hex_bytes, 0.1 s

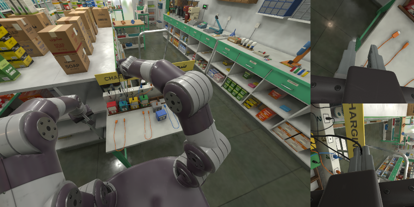R -194 326 555, -45 51 74, -26 -86 43, 2. L -416 543 353, -23 95 23, 72 1 69, 25. Base. Camera 776, 0 74 67, 100 0 0

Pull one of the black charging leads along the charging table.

80C79F8388477F5813FFF800800800800800800BAC800800800
